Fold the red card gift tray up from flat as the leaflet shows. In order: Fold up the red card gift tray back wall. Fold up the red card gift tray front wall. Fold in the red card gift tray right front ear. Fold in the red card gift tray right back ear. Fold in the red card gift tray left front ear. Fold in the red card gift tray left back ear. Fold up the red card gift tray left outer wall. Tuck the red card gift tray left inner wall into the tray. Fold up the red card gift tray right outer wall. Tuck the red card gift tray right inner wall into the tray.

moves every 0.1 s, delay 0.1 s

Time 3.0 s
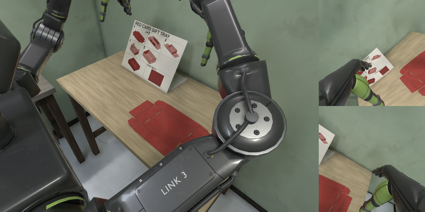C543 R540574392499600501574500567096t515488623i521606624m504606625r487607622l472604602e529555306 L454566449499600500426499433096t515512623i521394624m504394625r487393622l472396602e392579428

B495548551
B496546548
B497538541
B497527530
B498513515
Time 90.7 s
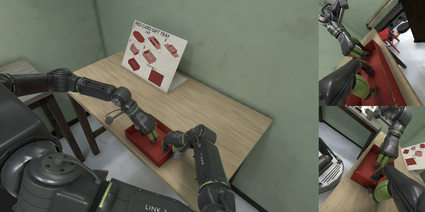C543 R514672362494600499430496571003t516537622i522555622m506555622r490543554l478542551e530610276 L490675383511599511418502558037t514479624i524425626m506428625r490460566l479461559e397625422

R498521498 Li503495501
R498519498m500501500 Lt501501500i503496501
Rt501512497
Li502497501
Ri500501501m500500501
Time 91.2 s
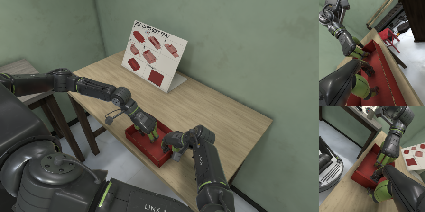C543 R514673363495600499429497571005t516535623i522556622m506555622r490543553l478542551e530610276 L490675383511599511418503557038t515479624i524425625m506428625r490460566l479461559e397625422

Li502498501
hold
Li502498501
Rt500512496 Li502499501
hold
Li502499501
Li502500501
hold
hold
Li502500501
Lt500499500
Li502500501
Li502501501
hold
hold
Li502501500
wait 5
Li502502500
Lt500501500
hold
hold
Li502503501
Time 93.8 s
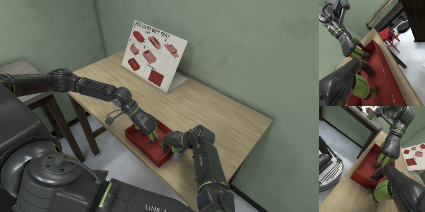C543 R514673363495600499429497571006t516535623i522557623m506555623r490543553l478542551e530610276 L490675383511599511418503557037t515479624i524427626m506428625r490460566l479461559e397625422

hold
hold
hold
hold
hold
hold
Li501503500
hold
hold
Lt500499500
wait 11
Li501504500
hold
hold
hold
hold
hold
hold
hold
hold
hold
Lt500499500
hold
hold
hold
hold
hold
Li502505500
hold
hold
hold
hold
hold
hold
Li501505500
hold
hold
Lt501499500
hold
hold
hold
hold
hold
Li500505500
hold
hold
hold
hold
hold
Lt501500500i501505500
hold
hold
hold
hold
hold
Lt500501500i502504499
hold
Li502505500
hold
hold
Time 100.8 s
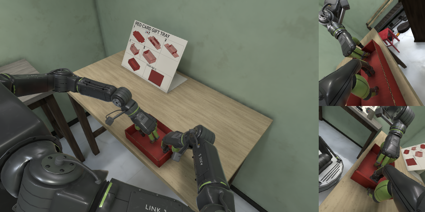C543 R514673363495600499429497571006t516535623i522557623m506555623r490543553l478542551e530610276 L490675383511599511418502557036t515479624i524428625m506428625r490460566l479461559e398625422

Li501504500
hold
hold
hold
hold
hold
Li501503501
hold
Lt500501501
hold
Lt500499500
hold
hold
Li501502500
hold
hold
hold
Lt500501500i501502500
hold
hold
hold
hold
hold
hold
Lt501502500
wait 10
Li501501500
Li501501501
hold
hold
hold
Lt500499500
hold
hold
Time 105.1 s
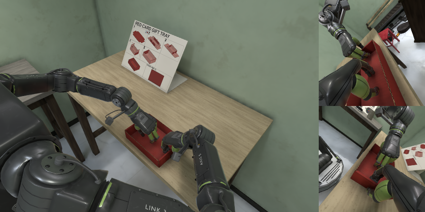C543 R514673363495600499429497571006t516535623i522557623m506555623r490543553l478542551e530610276 L490675383511599511418502558037t515479624i524427625m506428625r490460566l479461559e397625422

hold
hold
Lt499500500
hold
hold
Li502501500
hold
hold
hold
hold
Lt501500500i502502501
hold
hold
hold
hold
hold
Lt499500500
Li501501501
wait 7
Li501501500
hold
hold
Lt501500500
hold
hold
hold
hold
hold
hold
Li502501500
Li502501501
hold
Lt501500501
Rr500500502
R498510497t500507497i500502500m500503500r500499502l500499501
R499500497t499497500i501509501m500510502r500498505l501498505
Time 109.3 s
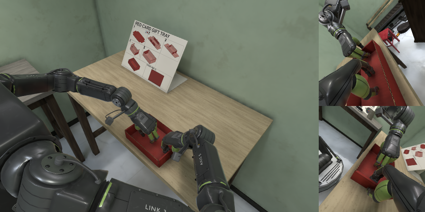C543 R514673363495600499429497571006t516535623i522557623m506555623r490543553l478542551e530610276 L490675383511599511418502558036t515479625i524427626m506428625r490460566l479461559e397625422

R498495498t499487502i501514502m500515503r500499508l501497506 Lt500501499
R498494499t499485502i501513502m500513502r500498508l501499506
R499494500t500489501r500499505 Lt499500499
R499492501t500496500r500500502l500500503 L493514503t499502500i501498501m500498500
R499484501r500500502 L492501504i501497501
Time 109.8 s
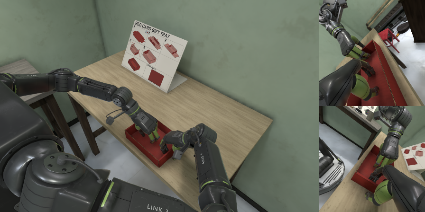C543 R513671362492600497430497571036t515521624i524572626m506572625r490541563l478539558e531609276 L491675383510599510418502558036t515479624i524429625m506428625r490460566l479461559e397625422

R499475501r500500502 L490484505i501497500m500498500
R500469499r500500502l501500500 L492467504i500499500
R501466496r500500502 L493456503m500499500e502476511
R506464491 L489458507i499499500
R513463485 L483462514
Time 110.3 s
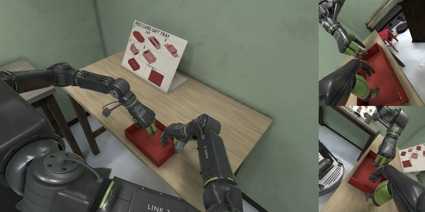C543 R514658361492600497430496571037t515521624i524573626m506572625r490541566l479539560e531605274 L488664385507599512418499558041t515481624i525425626m506425625r490460566l479461559e396619426

R516462482 L477466521
R517462482 L473469526
R511474487 L471470529
R504489495 L471471528
L480480519
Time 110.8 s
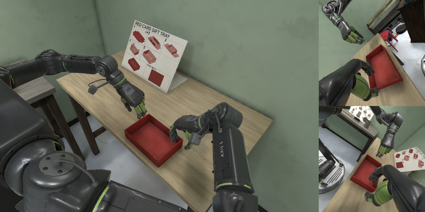C543 R522640353492600497430496571037t515521624i524573626m506572625r490541566l479539559e531597267 L476646396507599513418499558042t515481624i524425626m506425625r490460566l479461559e384609433

hold
hold
R499500499
hold
L498499500
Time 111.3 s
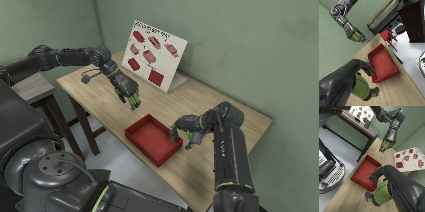C543 R522640353491600497430496571037t515521624i524573626m506572625r490541566l479539559e531597267 L471641401507599512418498558042t515481624i524425626m506425625r490460566l479461559e379607435

R497498500 L497499500
R496498500 L496498501
hold
hold
hold
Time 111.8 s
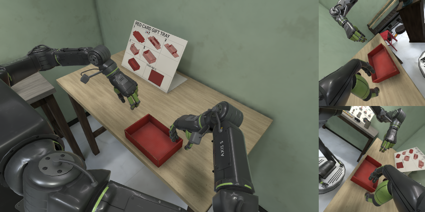C543 R522640353492600497430496571037t515521624i524573626m506572625r490541566l479539559e531597267 L470641401507599512418498558042t515481624i524425626m506425625r490460566l479461559e379607435

hold
hold
hold
hold
hold
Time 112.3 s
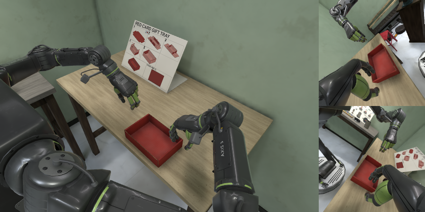C543 R522640353492600497430496571037t515521624i524573626m506572625r490541566l479539559e531597267 L470641401507599512418498558042t515481624i524425626m506425625r490460566l479461559e379607435

hold
hold
hold
hold
hold
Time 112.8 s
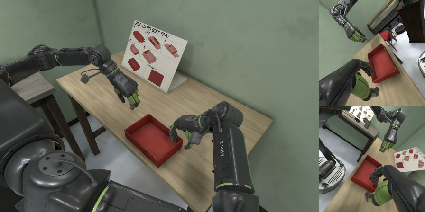C543 R522640353492600497430496571037t515521624i524573626m506572625r490541566l479539559e531597267 L470641401507599512418498558042t515481624i524425626m506425625r490460566l479461559e379607435

done
